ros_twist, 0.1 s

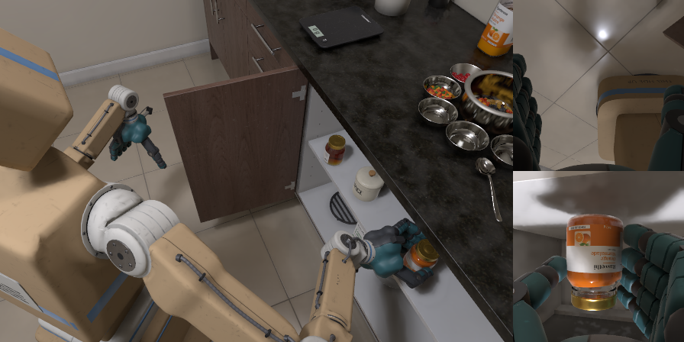R 431 -759 616, 49 -75 -45, 84 55 0, 62, tips 0 -50 180, 43 38 184, 14 38 184, -14 38 184, -43 38 184. L 504 241 494, -12 0 -99, 0 -100 0, 156, tips 0 97 180, 43 -93 183, 14 -93 183, -14 -93 183, -43 -93 183. Camera -110 -536 1543, 55 26 -80, 40 -92 -2

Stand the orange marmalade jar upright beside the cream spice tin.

right_twist: {linear: {x: 0.120, y: 0.122, z: -0.002}, angular: {x: 0.06, y: -0.03, z: 0.66}}
right_gripper: {position: 0.048}
right_thumb: {thumb_x: 0.000, thumb_y: 0.000, thumb_z: 0.000}
right_index: {index_x: 0.000, index_y: 0.000, index_z: 0.000}
right_middle: {middle_x: 0.000, middle_y: 0.000, middle_z: 0.000}
right_ring: {ring_x: 0.000, ring_y: 0.000, ring_z: 0.000}
right_little: {little_x: 0.000, little_y: 0.000, little_z: 0.000}
left_twist: {linear: {x: 0.000, y: 0.000, z: 0.000}, angular: {x: 0.00, y: 0.00, z: 0.00}}
left_gripper: {position: 0.156}
left_thumb: {thumb_x: 0.000, thumb_y: 0.000, thumb_z: 0.000}
left_index: {index_x: 0.000, index_y: 0.000, index_z: 0.000}
left_middle: {middle_x: 0.000, middle_y: 0.000, middle_z: 0.000}
left_ring: {ring_x: 0.000, ring_y: 0.000, ring_z: 0.000}
left_little: {little_x: 0.000, little_y: 0.000, little_z: 0.000}
